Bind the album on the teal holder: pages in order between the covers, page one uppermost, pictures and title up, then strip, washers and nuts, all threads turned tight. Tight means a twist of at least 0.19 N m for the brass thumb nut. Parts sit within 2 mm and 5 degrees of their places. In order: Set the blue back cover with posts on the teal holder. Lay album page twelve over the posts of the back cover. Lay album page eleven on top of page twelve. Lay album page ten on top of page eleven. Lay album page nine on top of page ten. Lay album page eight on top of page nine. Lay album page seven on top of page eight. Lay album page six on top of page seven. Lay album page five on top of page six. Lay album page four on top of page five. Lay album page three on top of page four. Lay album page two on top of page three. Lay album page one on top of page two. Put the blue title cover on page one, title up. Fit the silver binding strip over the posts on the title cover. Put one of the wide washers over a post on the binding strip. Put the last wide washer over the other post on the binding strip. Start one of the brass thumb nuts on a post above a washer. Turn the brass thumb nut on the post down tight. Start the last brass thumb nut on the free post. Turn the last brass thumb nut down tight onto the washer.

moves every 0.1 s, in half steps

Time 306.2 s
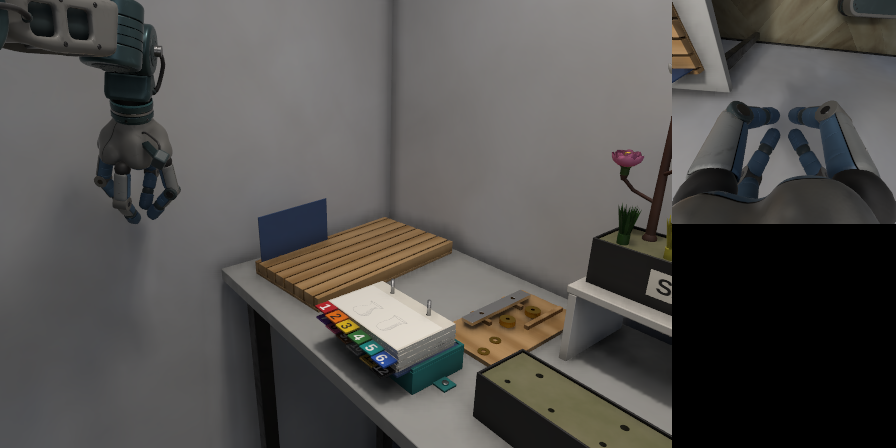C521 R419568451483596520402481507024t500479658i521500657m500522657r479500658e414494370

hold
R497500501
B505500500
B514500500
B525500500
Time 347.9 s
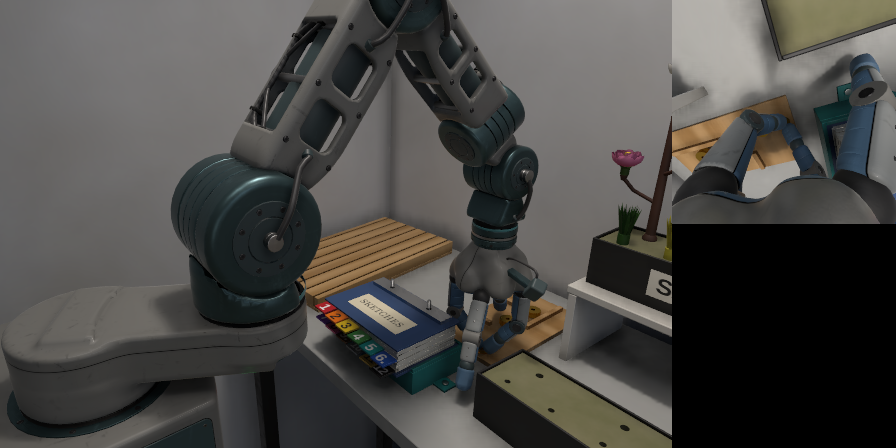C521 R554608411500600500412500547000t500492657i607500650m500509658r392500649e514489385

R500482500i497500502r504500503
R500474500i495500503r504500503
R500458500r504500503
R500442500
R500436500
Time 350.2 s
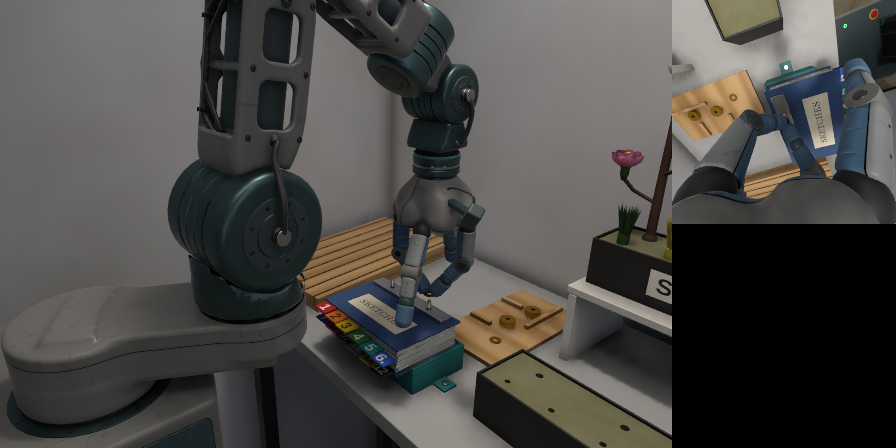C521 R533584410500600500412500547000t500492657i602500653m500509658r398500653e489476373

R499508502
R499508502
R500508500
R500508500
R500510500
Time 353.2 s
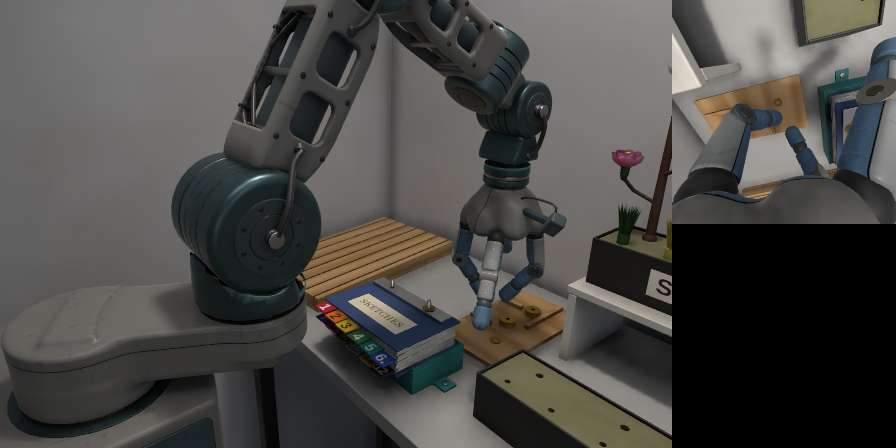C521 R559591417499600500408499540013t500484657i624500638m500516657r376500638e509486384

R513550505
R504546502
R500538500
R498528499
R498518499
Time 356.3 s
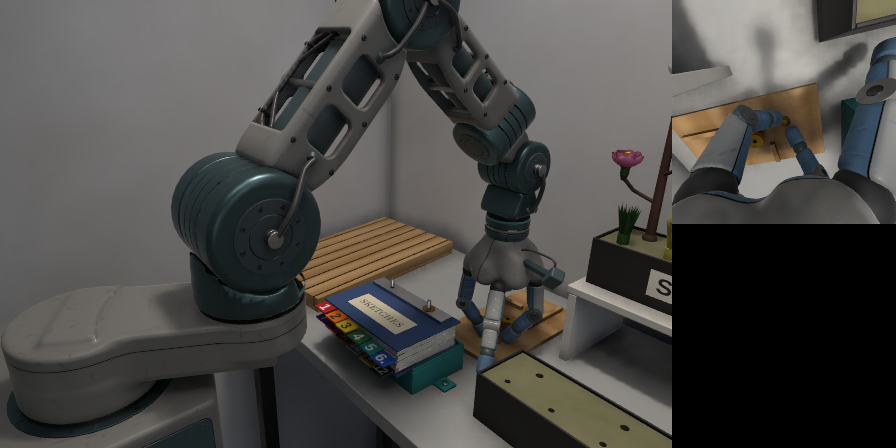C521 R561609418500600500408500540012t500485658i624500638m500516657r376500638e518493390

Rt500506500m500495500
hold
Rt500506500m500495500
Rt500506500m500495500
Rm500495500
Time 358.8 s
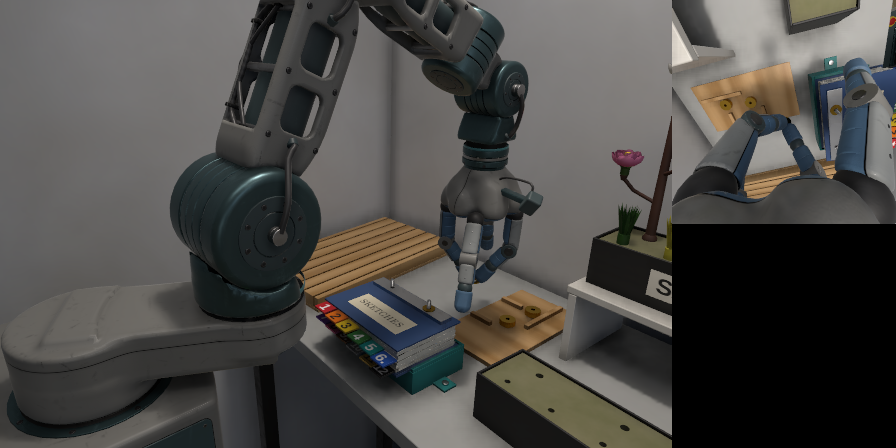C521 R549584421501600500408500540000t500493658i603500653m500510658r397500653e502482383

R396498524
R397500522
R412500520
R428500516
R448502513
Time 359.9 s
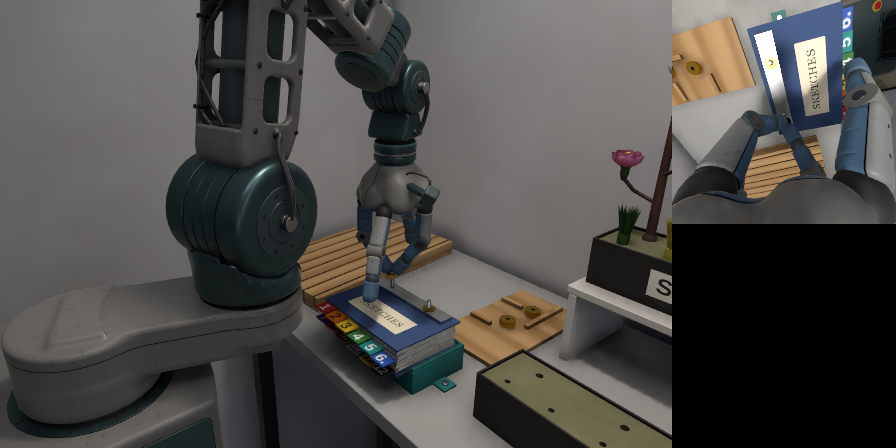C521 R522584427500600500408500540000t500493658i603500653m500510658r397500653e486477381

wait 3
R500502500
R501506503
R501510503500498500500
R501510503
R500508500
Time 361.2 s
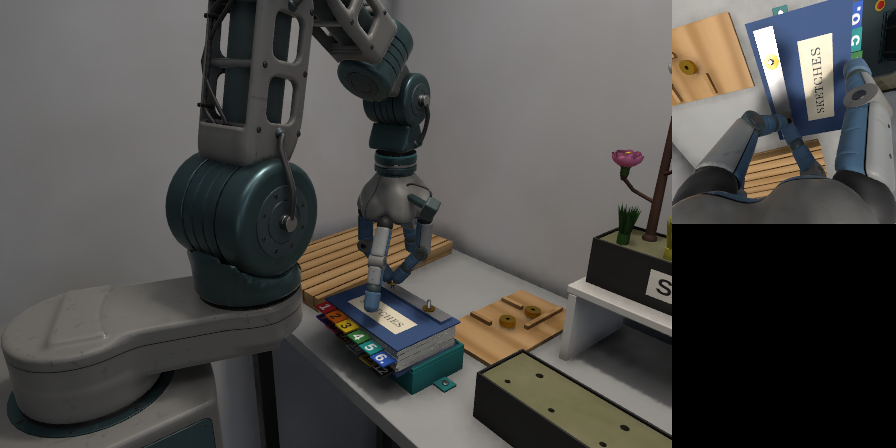C521 R522588427500600500408500539000t500493657i603500653m500509658r397500653e488477383

R500498500
hold
hold
hold
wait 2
Rt500505498i501500500m500492496r498500499
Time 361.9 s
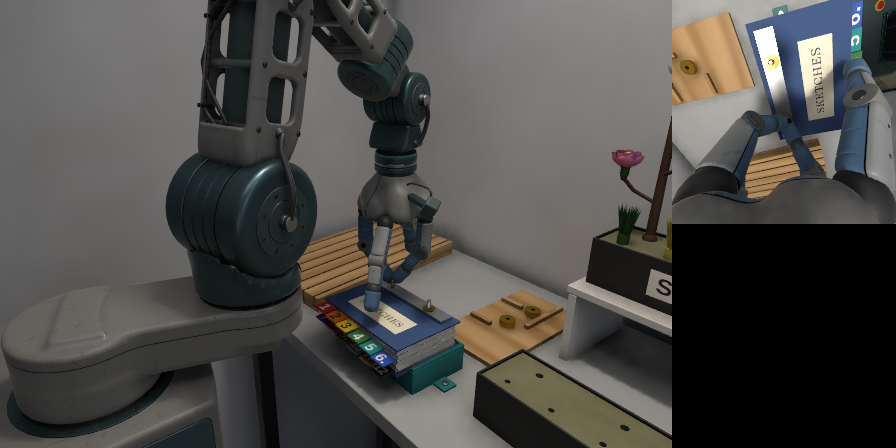C521 R522588427500600500408500539000t500493657i603500653m500509658r398500654e488477383

R498500499t500500498i508500495m500497497r491500495
Rt500494500i516500490m500503499r485500491
Rt500492500m500506500r486500490
Rt500493501i514500489r488500491
Rr492500493
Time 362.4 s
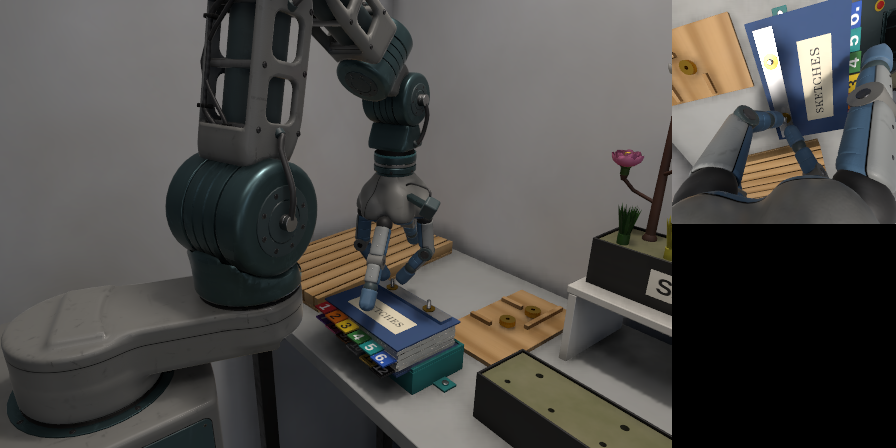C521 R522588427500600500408500539010t500485657i620500642m500514657r382500643e488477383

Ri506500495r494500495
Rr496500496
hold
Rr498500498
R500494500500502500500
R500476500500508500500
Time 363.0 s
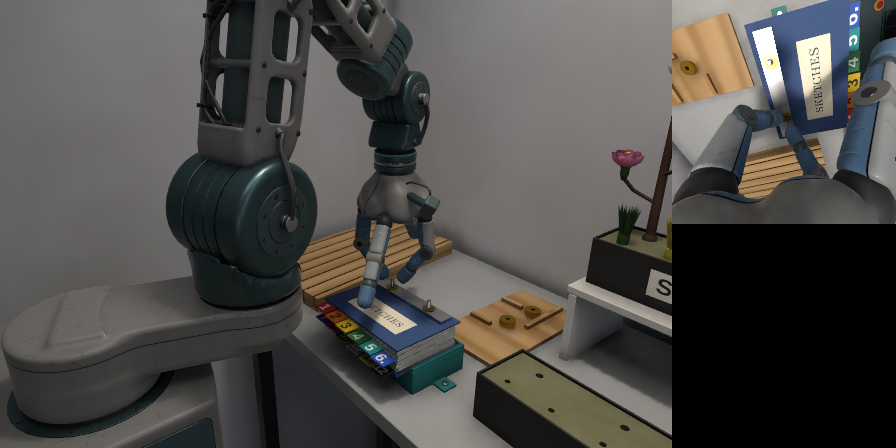C521 R522587427500600500408500540011t500485658i624500638m500515658r376500638e487477383

R500466500500518500500
R500476500500532500500
R500492500500542500500
R500500500500544500500
R500500500500542500500
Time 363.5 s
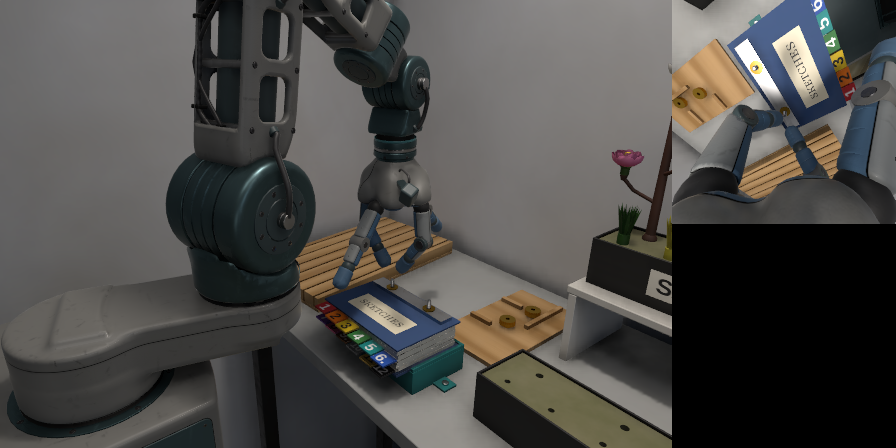C521 R522583427500600500426500568011t500485658i624500638m500515658r376500638e485476381

R500500500500534500500
R500500500500526500500
R500500500500516500500
R500498500500510500500
hold
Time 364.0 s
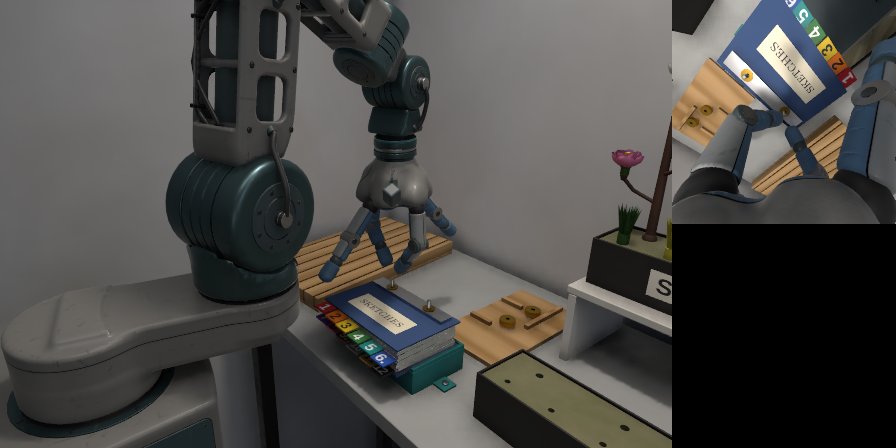C521 R522583427500600500440500580011t500485658i624500638m500515658r376500638e484476382

R500500500
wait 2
Rt500498501m500502501r501500501
Rt500482505i494500505m500518505r507500505
Rt500458508i483500513m500545508r517500513
Rt500440503i475500516m500561503r525500516
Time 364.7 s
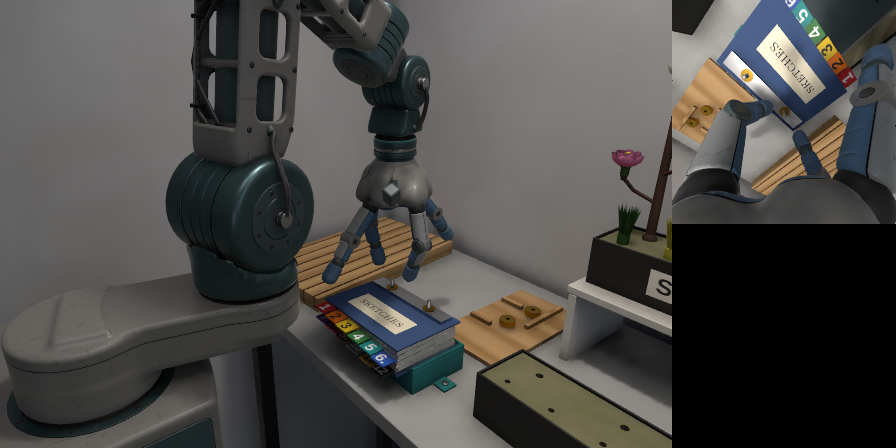C521 R522583427500600500440500580066t500456665i614500646m500541665r386500646e484476382

Rt500449497i475500514m500562495r524500514
Rt500461492
hold
hold
hold
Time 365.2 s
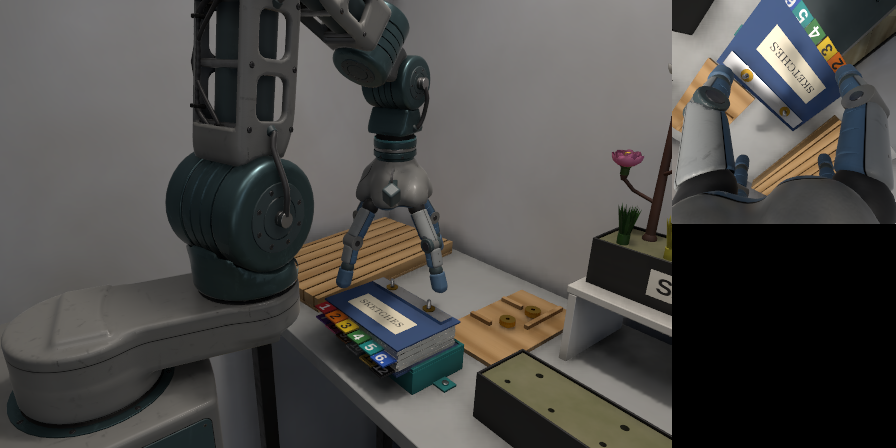C521 R522583427500600500440500580160t500407658i594500657m500593658r406500657e484476382

R500488500t500509499i489500500m500492499r510500500
R500476500t500512499i487500500m500489499r513500500
R503472499t500511499i488500500m500490499r512500500
R505474498t500511500i488500500m500490500r511500500
R513478500t500513500i488500500m500488500r511500500
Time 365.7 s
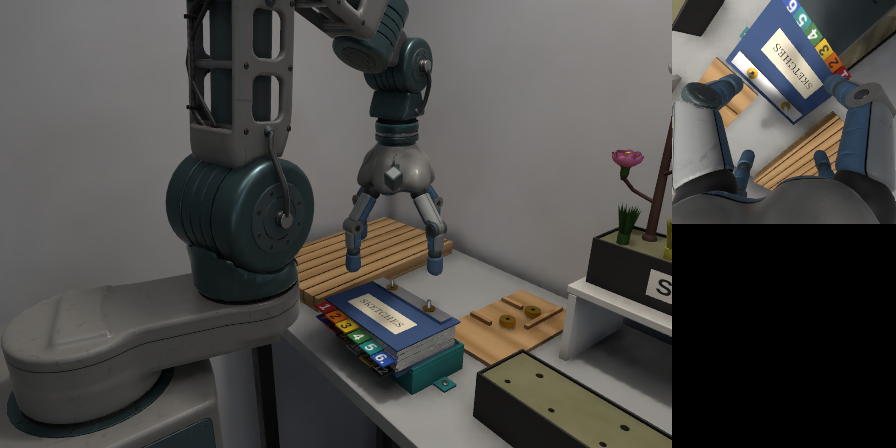C521 R523577427501600500440500580138t500423657i577500658m500579658r422500658e482476379

R522482501t500513500i488500500m500488500r511500500
R534490500t500512500i488500500m500489500r511500500
R541494500t500512500i488500500m500489500r511500500
R547496501t500512500i488500500m500488500r511500500
R554498502t500512500i488500500m500489500r511500500
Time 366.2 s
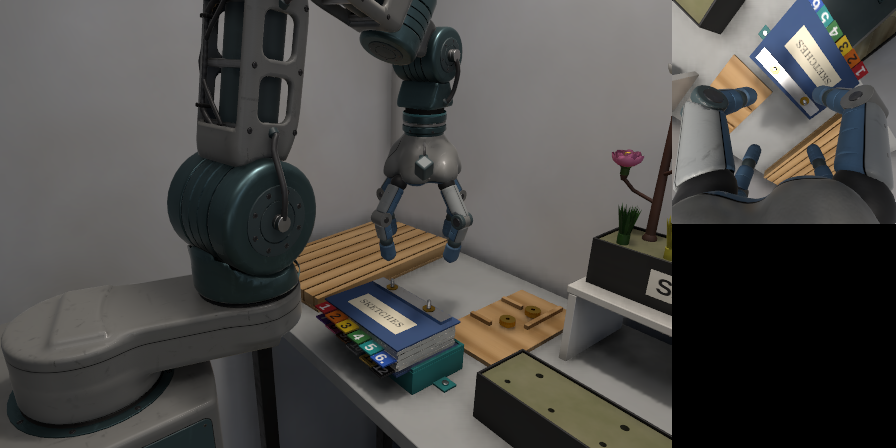C521 R533574427500600500440500580100t500443657i560500658m500562658r438500658e487477381

R556500501t500512500i488500500m500489500r511500500
R556502501500500500500t500512500i488500500m500488500r512500500
R554500502t500512500i488500500m500488500r512500500
R555500500t500512500i488500500m500488500r512500500
R555500500t500512500i488500500m500488500r513500500
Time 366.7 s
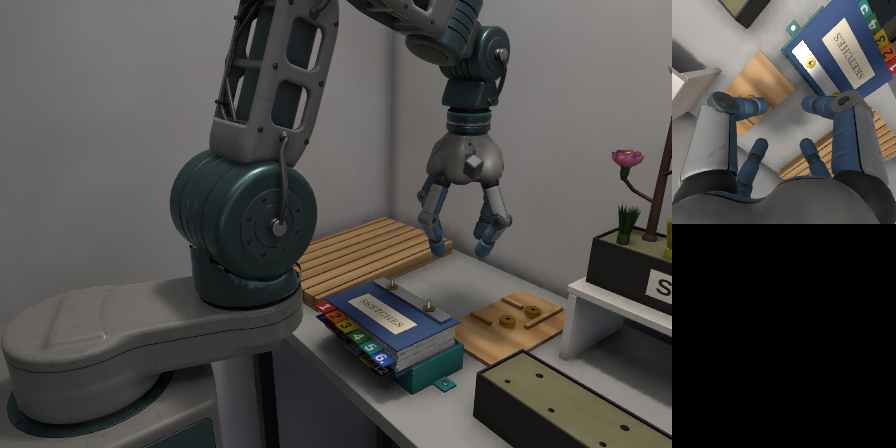C521 R548574427500600500440500580065t500462658i542500658m500545658r455500658e496480386

R556500501t500512500i488500500m500487500r513500500
R555500503t500511500i488500500m500487500r513500500
R554500502t500505500i489500500m500487500r513500500
R550504500t500503500i494500500m500494500r506500500
R546510500i496500500m500494500r506500500
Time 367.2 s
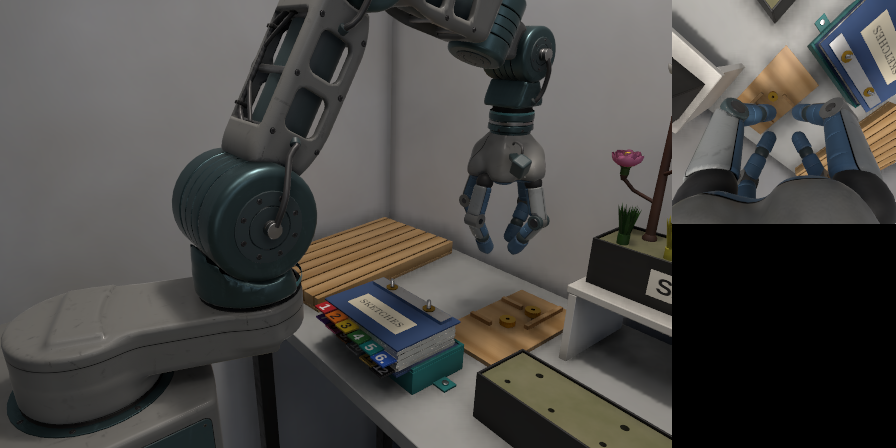C521 R563575428500600500440500580037t500473658i528500658m500529658r471500658e506485389

R536516501t500505498i494500497m500494497r506500497
R524518502t500501499i499500499m500498499r502500499
R516520500t500499500i500500501m500499500r501500500
R512524499t500498501i502500501
R507528499
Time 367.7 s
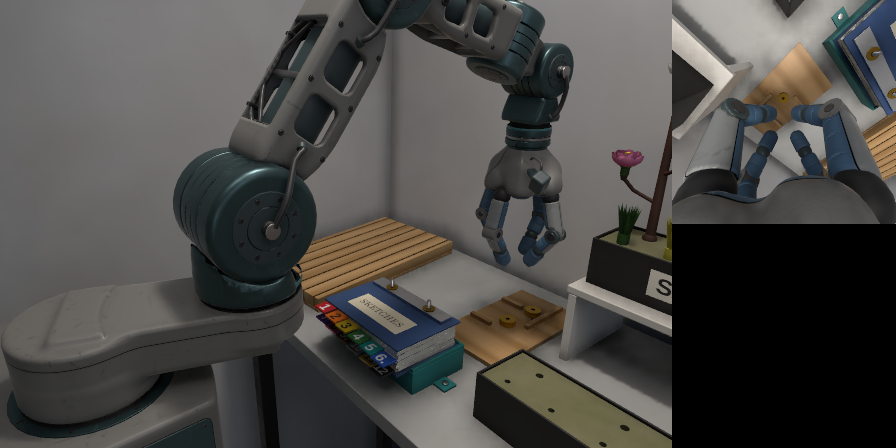C521 R568581428500600500440500580033t500474657i526500657m500526657r474500657e512489391

R504528502
R500530500
R500532500
R500534500
R500534500
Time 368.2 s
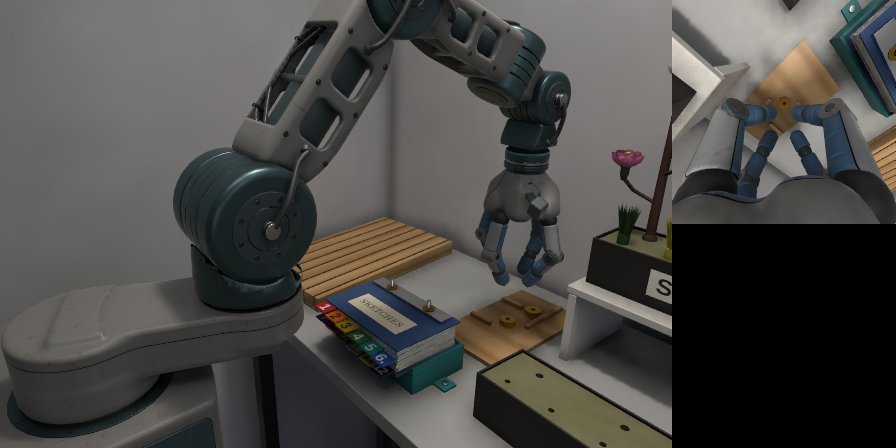C521 R568589428500600500440500580033t500474657i526500657m500526657r474500657e514491393

R500532500
R498532499
R500532500
R500532500
R500530500
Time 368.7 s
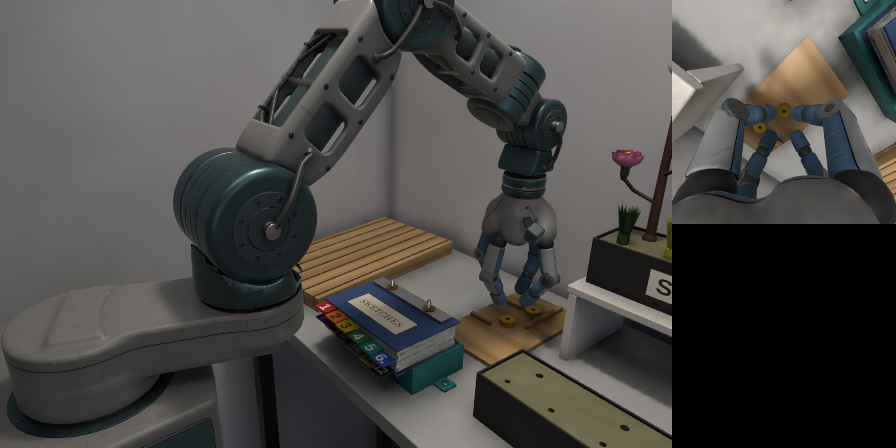C521 R568598428500600500440500580033t500474657i526500657m500526657r474500657e517494395

R500528500
R500524500
R500518500
R500512500
R500506500
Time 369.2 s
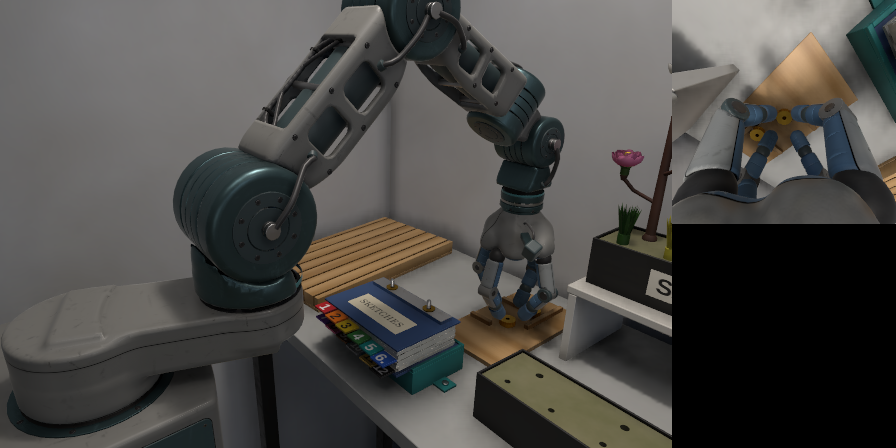C521 R568603428500600500440500580033t500474657i526500657m500526657r474500657e519496396

hold
hold
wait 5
R500514500
R498528499
R498530499
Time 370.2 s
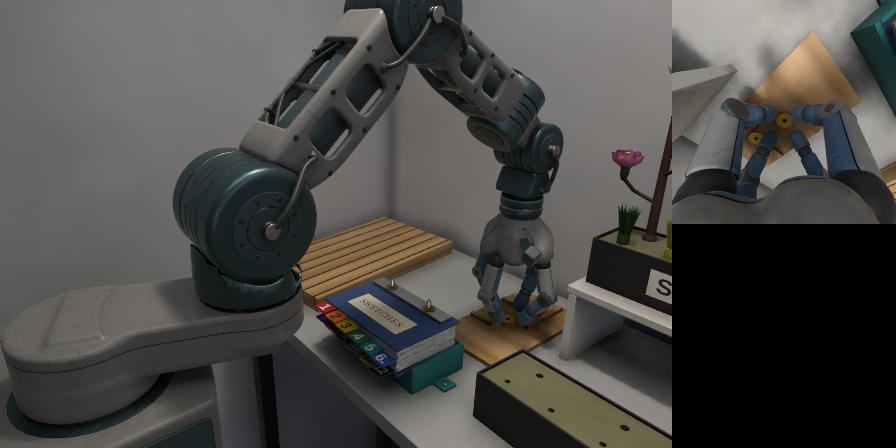C521 R568606428500600500440500580033t500474657i526500657m500526657r474500657e520498396

R500520500
R500508500
hold
hold
Rt500505500i496500500m500495500r505500500
hold
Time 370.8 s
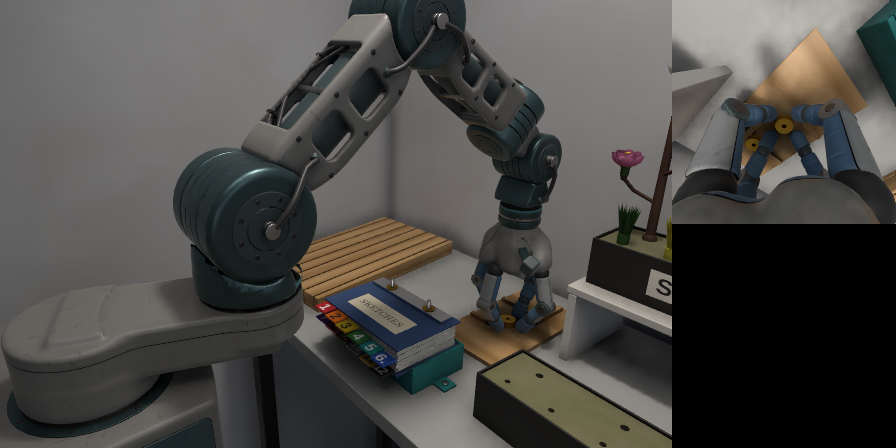C521 R568609428500600500440500580032t500475657i526500657m500525657r475500658e521499397

Rt500505500i496500500m500495500r505500500
Rt500505500i496500500m500495500r505500500
Rt500505500i496500500m500495500r505500500
Rt500500499i496500500m500499500r503500500
Rt500503499i496500499m500495498r505500498
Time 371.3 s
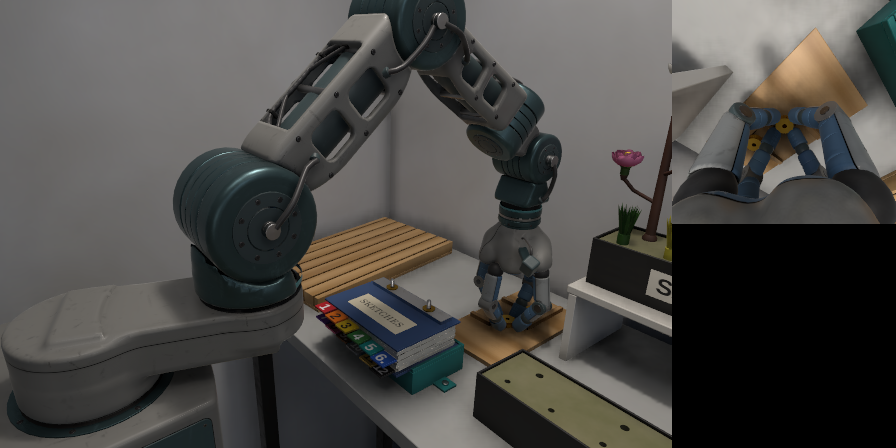C521 R568609428500600500440500580022t500480658i521500658m500521658r480500658e521499397

R500502500t500509496i488500494m500486493r513500493
Rt500515493i480500489m500478488r521500488
Rt500515492i478500488m500477487r523500487
hold
hold
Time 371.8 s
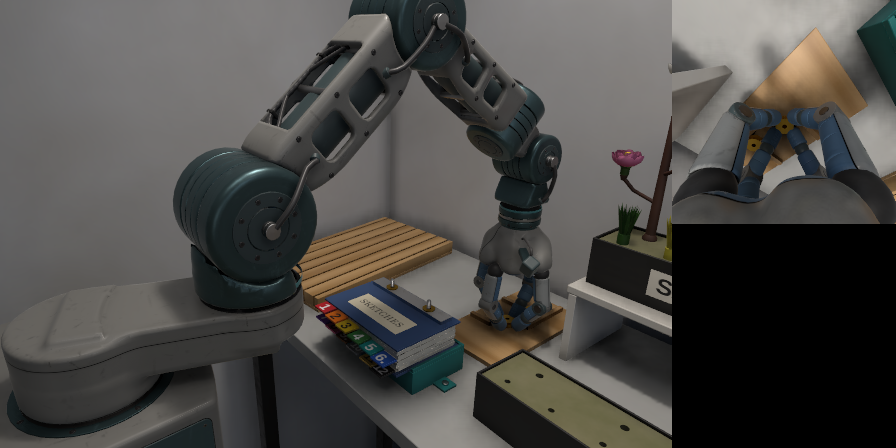C521 R568609428500600500440500580018t500482657i519500657m500519657r482500657e521499397

hold
Ri479500488
hold
hold
R500494500
R500472500
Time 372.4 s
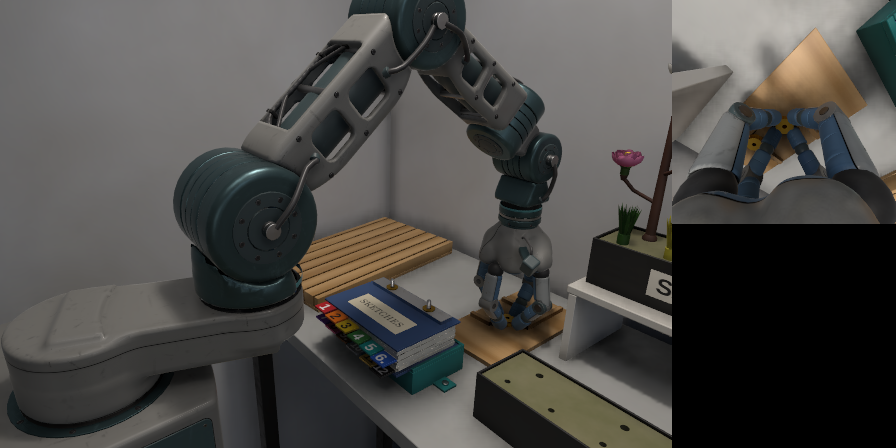C521 R568608428500600500440500580018t500482657i519500657m500519657r482500657e521499397

R500446500
R500434500
R500432500
R500434500
R498436499500498500500
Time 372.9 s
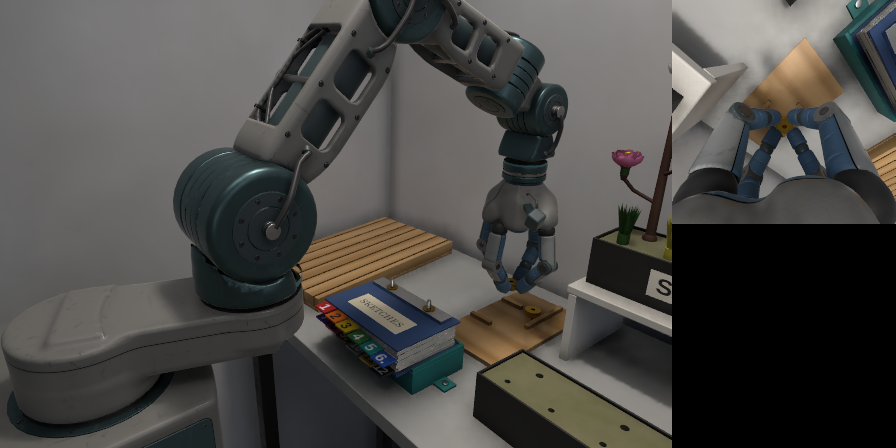C521 R568591428500600500440500580018t500482657i519500657m500519657r482500657e515492393

R493442496500492500500
R484452491499484502500
R472466485499472502500
R462476482500460500500
R452488476500450500500
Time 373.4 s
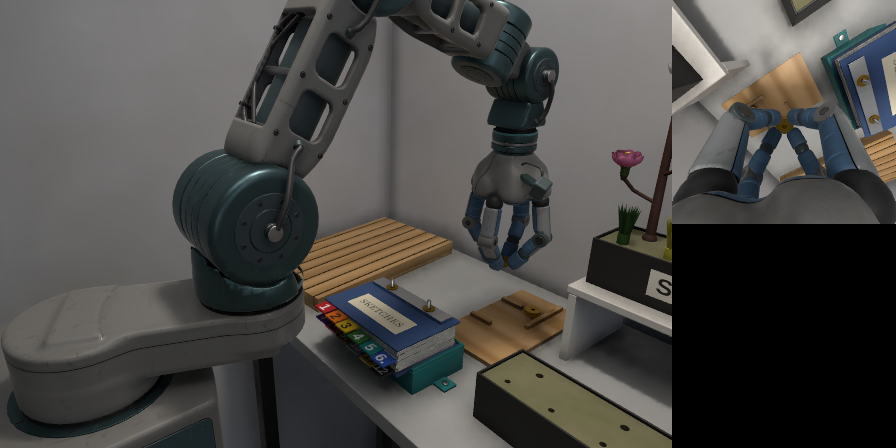C521 R561581425501600500422500563018t500482657i519500657m500519657r482500657e508486388

R445496472500442500500
R443500471499438502500
R442500469499438502500
R442500469499438502500
R441498470500440500500
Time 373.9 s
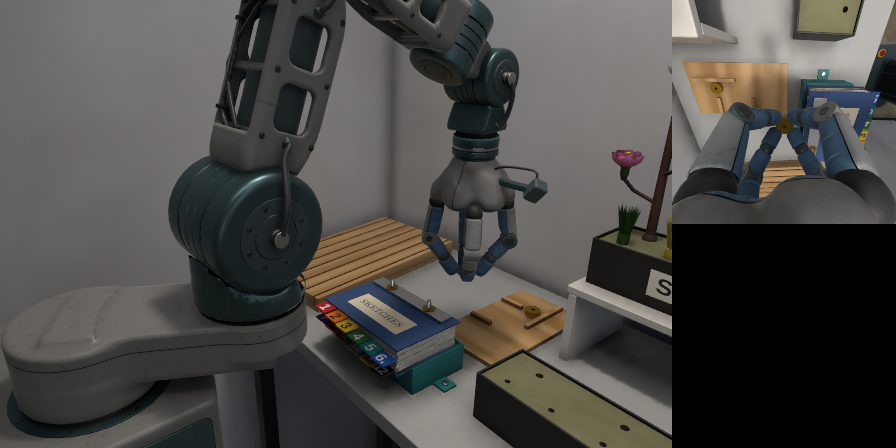C521 R546581416500600500401500510018t500482657i519500657m500519657r482500657e498480378

R445498472500444500500
R451500473499448502500
R461500479499456502500
R470500484499466502500
R478500490500478500500
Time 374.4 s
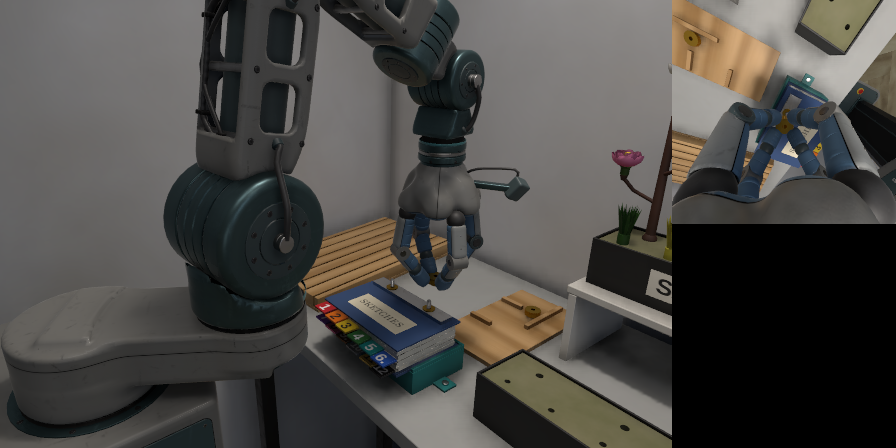C521 R535580411500600500405500470018t500482657i519500657m500519657r482500657e490477370

R488500493500488500500
R495500497499494502500
R498500499
hold
hold
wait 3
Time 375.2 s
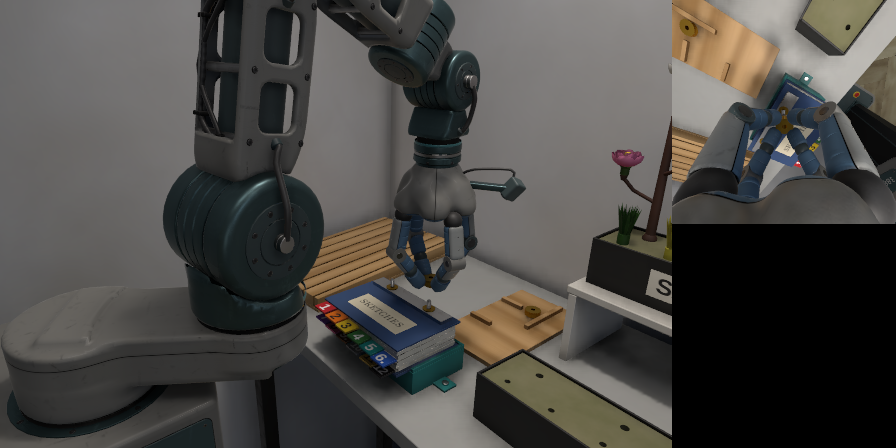C521 R533581410500600500406500466018t500482657i519500657m500519657r482500657e489476369

R500502500
R499506502
R499510502
R499510502
R500510500
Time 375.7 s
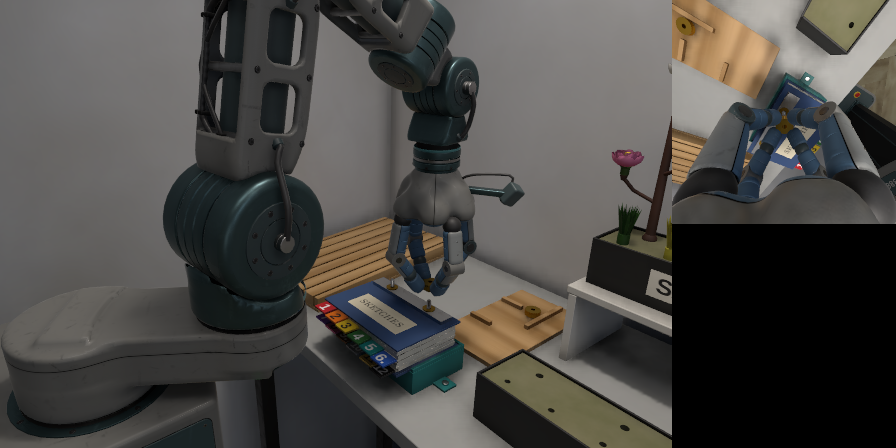C521 R533583410500600500406500466018t500482657i519500657m500519657r482500657e490477370

R499512502503500499500
R499512502
R500510500t500513494i479501488m500477487r522501488
R500508500
R500508500
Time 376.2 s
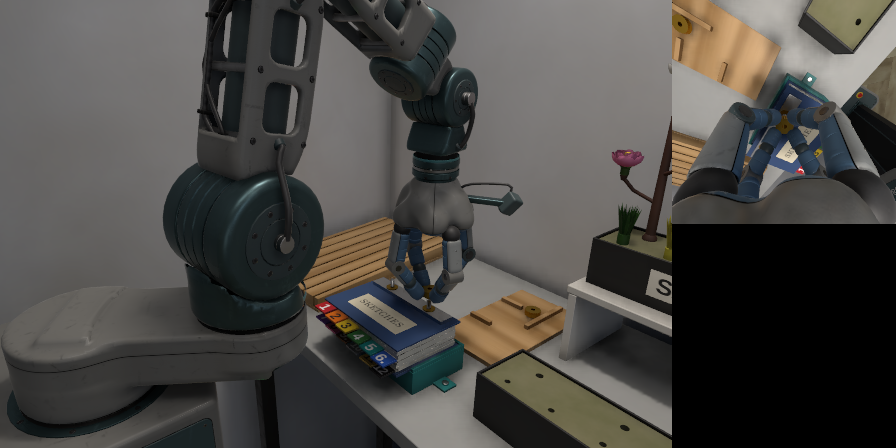C521 R533585411500600501406500466018t500482657i519500657m500519657r482500657e491477371

R500510500
R500510500
R500510500
R498510499
R500512500
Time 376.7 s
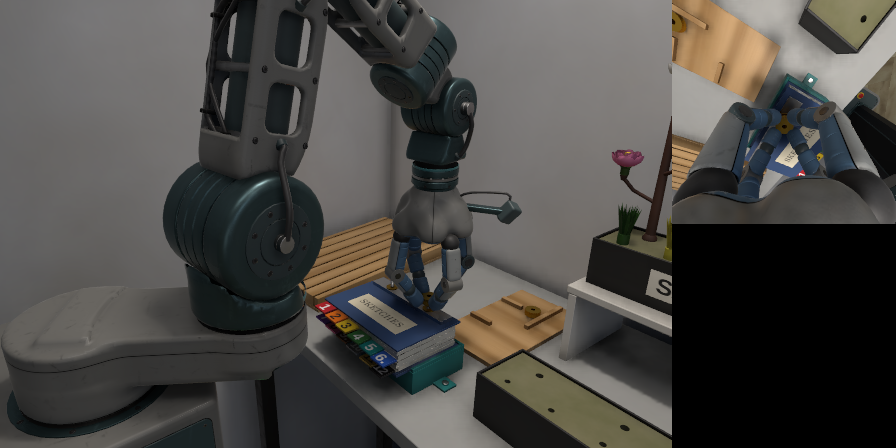C521 R533588411500600501406500466018t500482657i519500657m500519657r482500657e492477372

R500508500
R500500500
hold
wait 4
R500500500500508500500
R500500500500546500500t500517491i474501484m500472483r527501483
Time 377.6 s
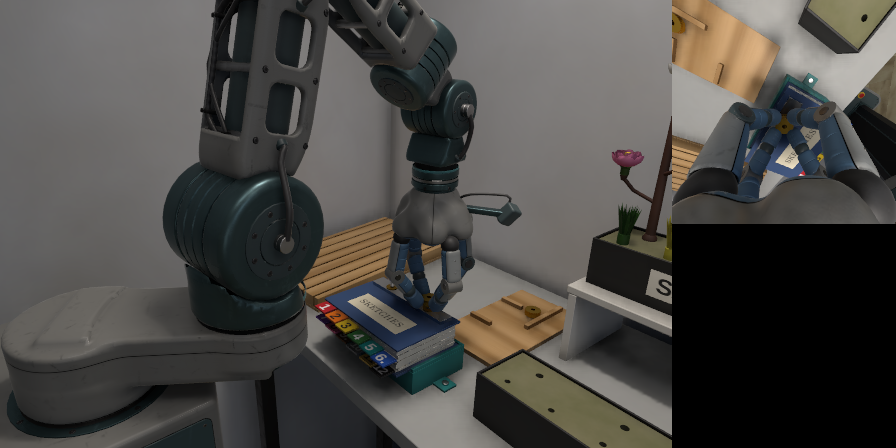C521 R533589411500600501405500468018t500482657i519500657m500519657r482500657e492478372

R500500500500588500500t500518490i473501483m500471482r528501482
R500500500499608502500i473501483r528501482
R500500500499612502500i473501483r528501482
R499500502500612500500
R499500502500612500500
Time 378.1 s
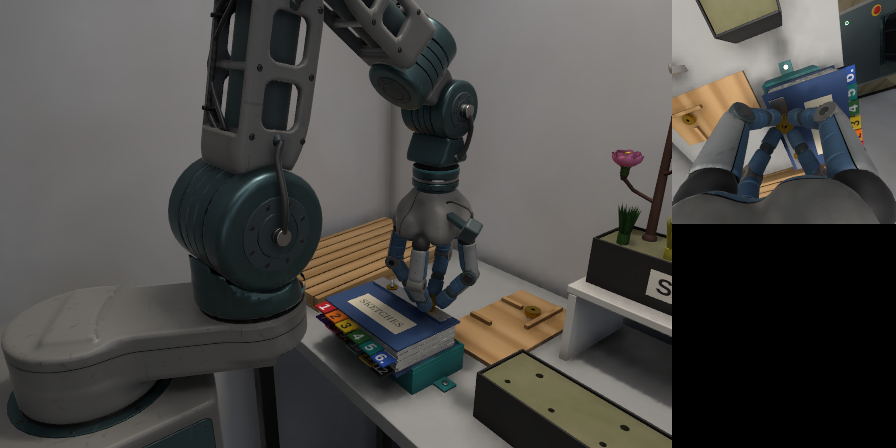C521 R533589411500600501418500557018t500482657i519500657m500519657r482500657e491477375

R499500502500612500500
R499500502499612502500
R499500502499612502500
R499500502500612500500
R499500502500614500500
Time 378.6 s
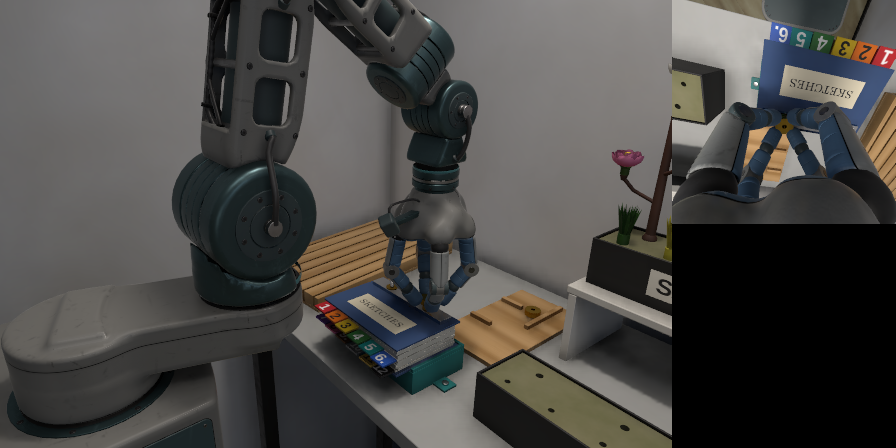C521 R533589410500600500508500600018t500482657i519500657m500519657r482500657e488477379

R499500502500614500500
R499500502500612500500
R499500502500612500500
R501500503500612500500
R501500503500612500500
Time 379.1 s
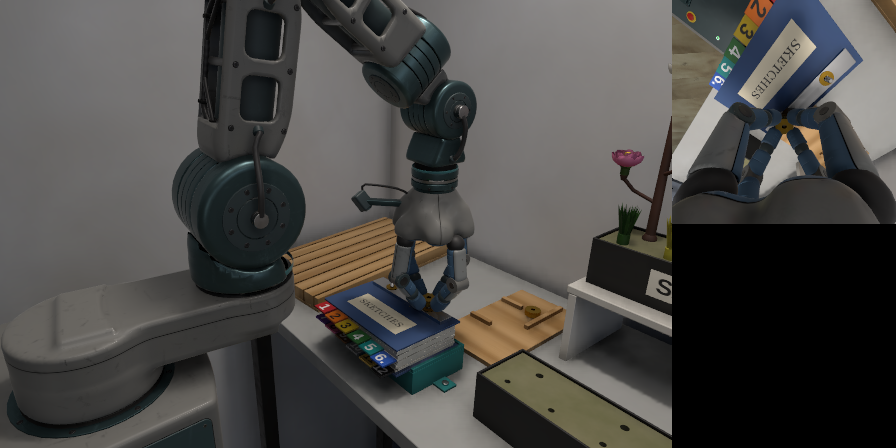C521 R533589410500600500591500542018t500482657i519500657m500519657r482500657e486476383

R501500503500612500500
R501500503502612501500
R501500503500612500500
R501500503500612500500
R501500503501612498500
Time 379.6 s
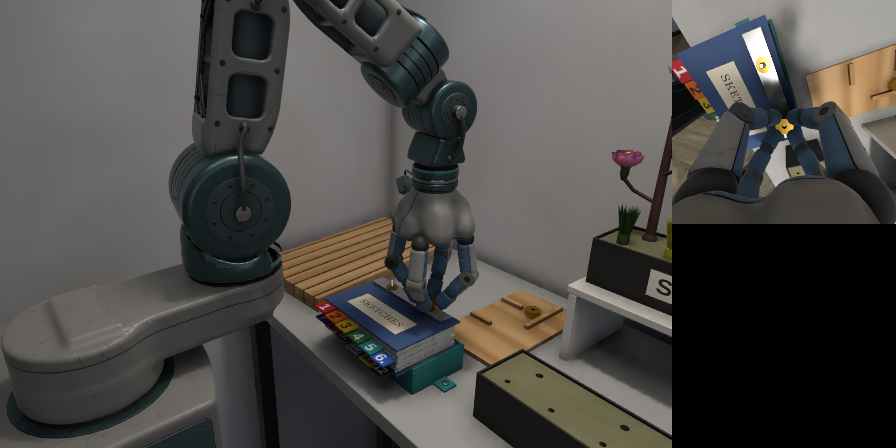C521 R533589410500600500582500443018t500482657i519500657m500519657r482500657e483477388

R501500503501612498500
R502500501500612500500
R502500501500612500500
R502500501500612500500
R502500501500612500500
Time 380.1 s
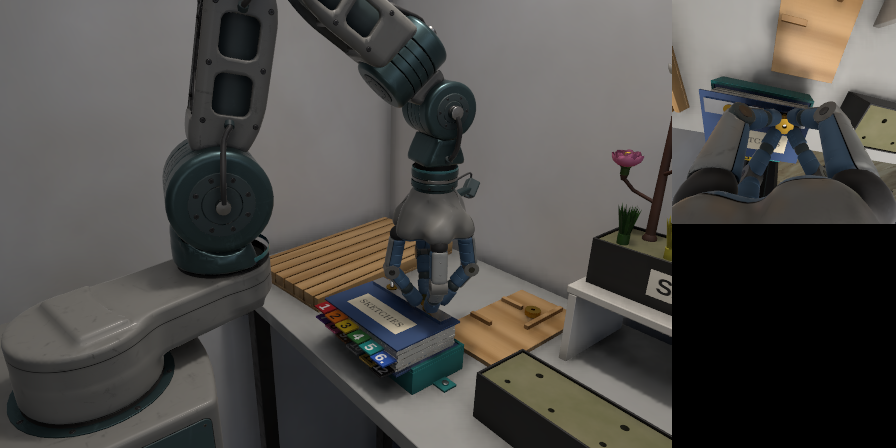C521 R533589411500600500492500400018t500482657i519500657m500519657r482500657e481477393

R502500501500612500500
R500500500500610500500
R500500500500596500500
R500500500500574500500
R500500500500542500500
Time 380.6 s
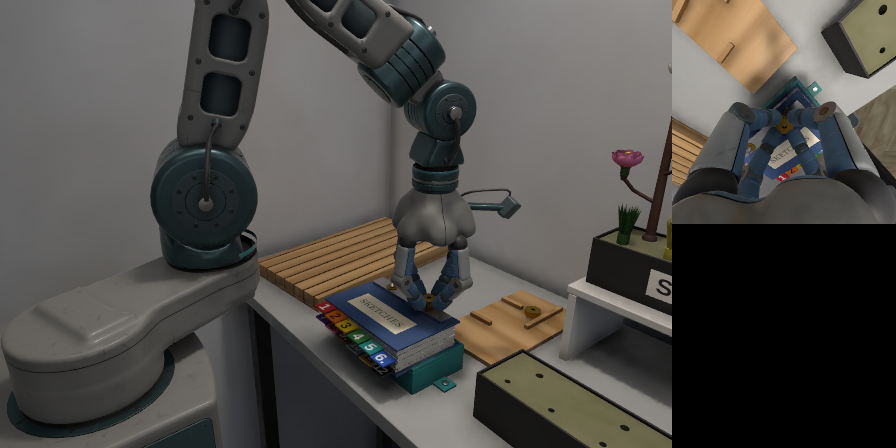C521 R533589411500600501417500445018t500482657i519500657m500519657r482500657e480478396

hold
hold
hold
R500500500500492500500t500509496i485500492m500484492r515500492
R500500500500478500500t500501500i499500500m500501500r499500500
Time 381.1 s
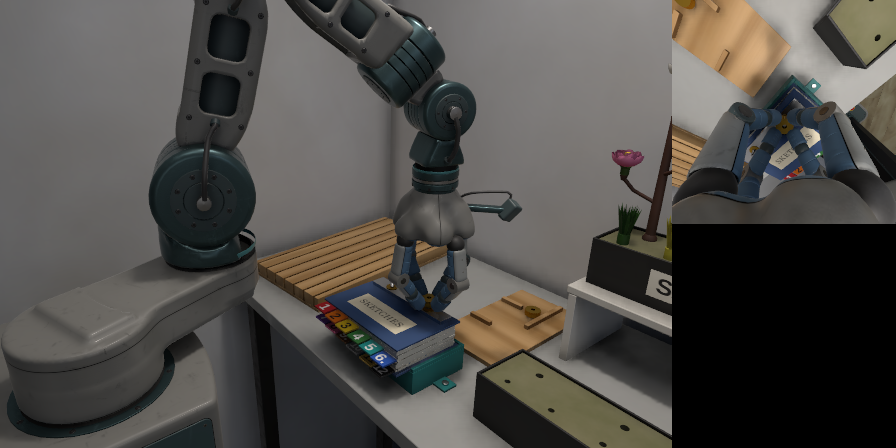C521 R533589411500600501414500448018t500482657i519500657m500519657r482500657e480478396

R500500500500442500500t500498500i502500500m500502500r498500500
R500500500500406500500t500496500i504500500m500504500r496500500
R500502500501388498500t500496499
R500500500501384498500
R500500500500384500500m500501500r498500500
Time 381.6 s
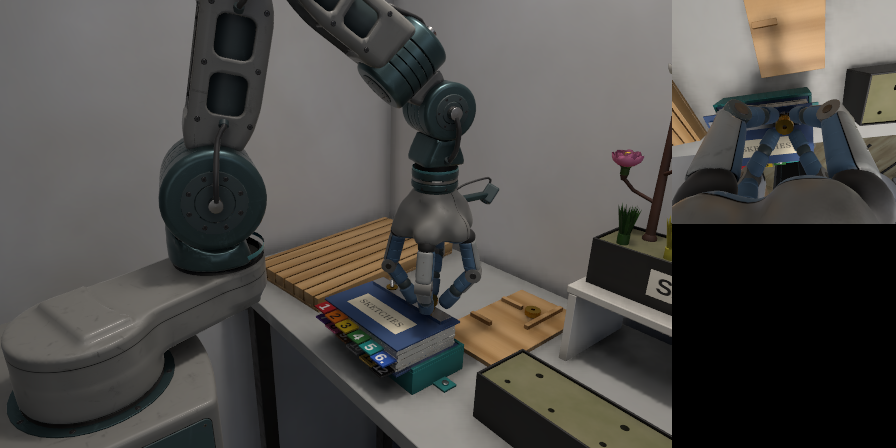C521 R533589411500600501479501402027t500477657i523500657m500523657r478500657e481477394

R500500500500384500500t500499501m500501500r498500500
R500500500500384500500t500499501i501500500m500501500r498500500
R500500500500384500500t500499501m500501500
R500500500500384500500t500499500
R501500498500384500500e512498474
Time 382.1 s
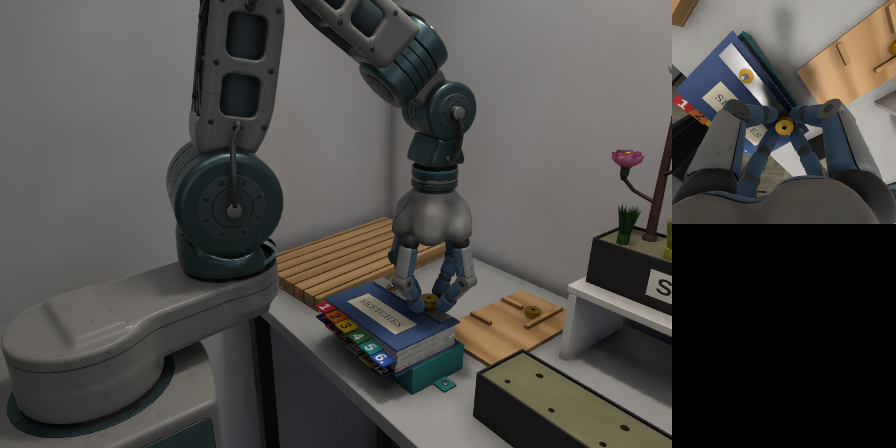C521 R533589411500600500576500435030t500476658i524500657m500524657r476500657e483477390

R501500498501384498500
R501500498500384500500
R499500502500384500500
R499500502500384500500
R500500500500384500500
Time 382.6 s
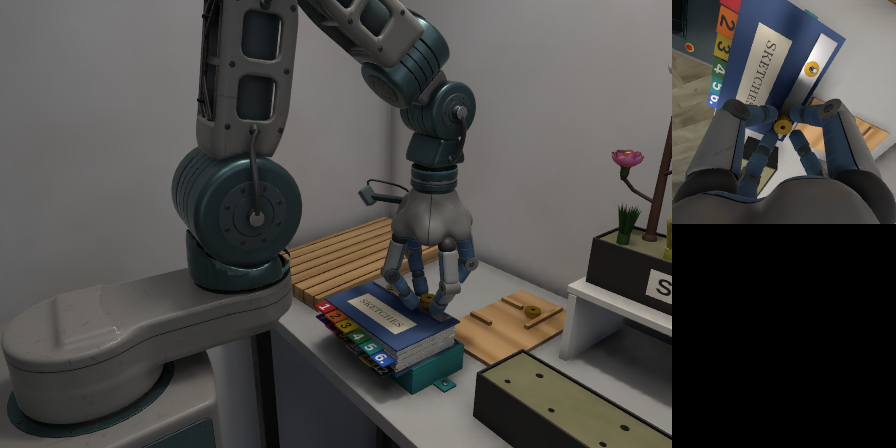C521 R533589411500600500593499537031t500475657i524500657m500525657r475500657e485476384

R500500500500384500500
R500500500500384500500
R500500500500384500500
R500500500500384500500
R500500500500386500500
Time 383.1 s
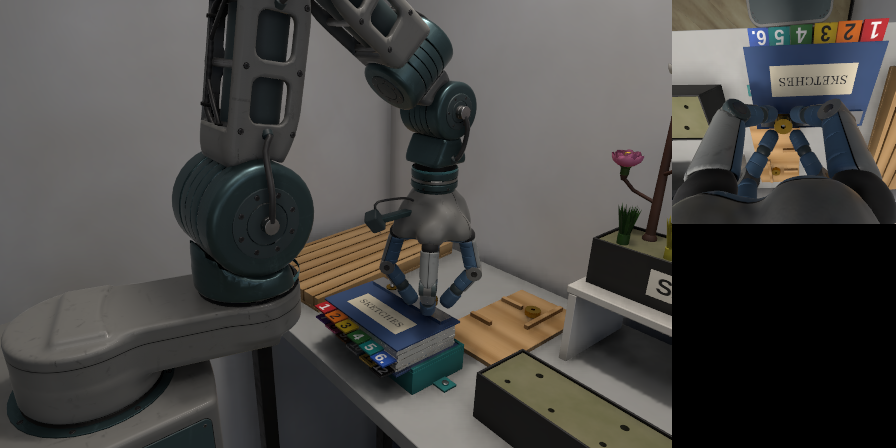C521 R533589411500600500511500599031t500475657i524500657m500525657r475500657e488477379

R500498500500386500500
R500498500500384500500
R500500500500384500500
R500502500501384498500
R500500500501384498500
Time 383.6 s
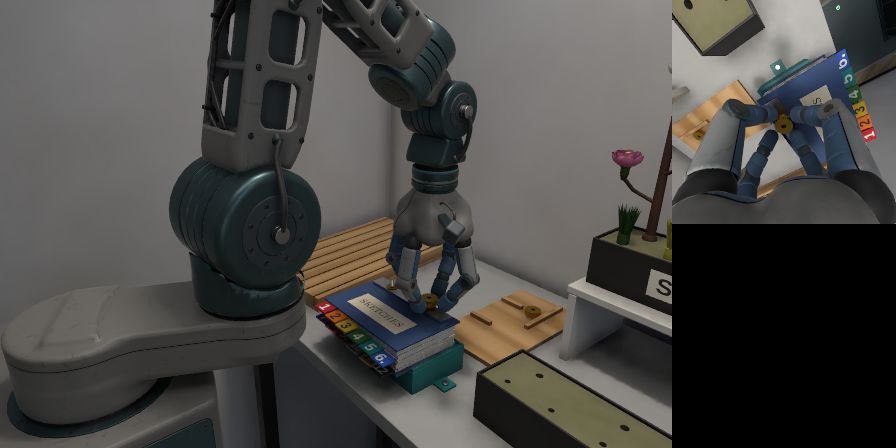C521 R533589411500600500418500557031t500475657i524500657m500525657r475500657e491477375

R500498500500384500500
R501500498500384500500
R501500498500392500500
R500500500500432500500
hold
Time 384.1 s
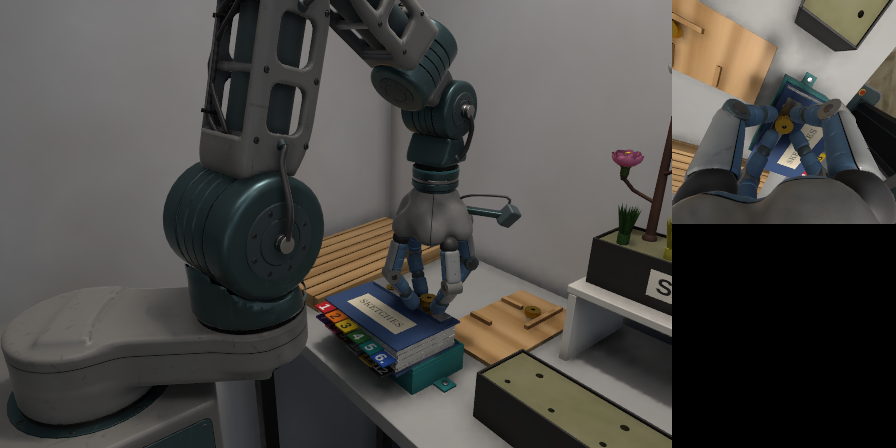C521 R533589411500600500405500467031t500475657i524500657m500525657r475500657e493478372

hold
R500500500501500498500
hold
hold
R501500498500530500500t500505500i495500500m500495500r505500500
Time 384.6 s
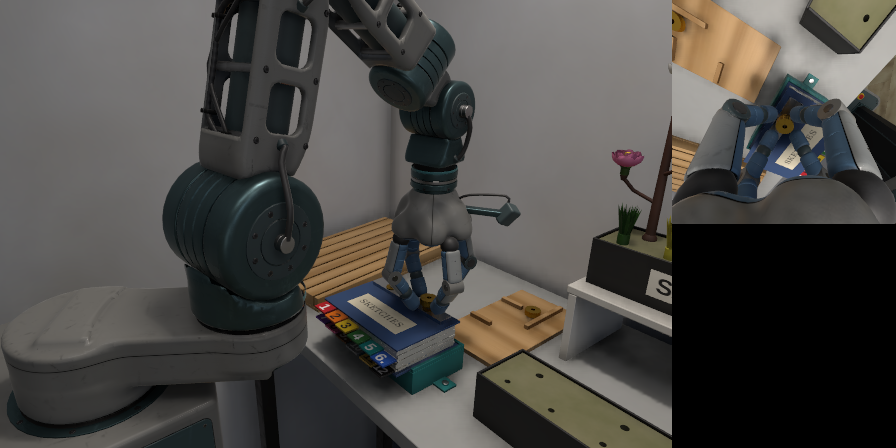C521 R533589411501600501406501466031t500475657i524500657m500525657r475500657e493478372

R501500498499562502500i491500500
R500500500499588502500t500505500i496500500m500495500
R499500502500602500500t500505500i499500500m500495500r505500500
R499500502500610500500t500503499i495500498m500495498r505500498
R499500502500612500500t500510495i482500492m500484492r516500492
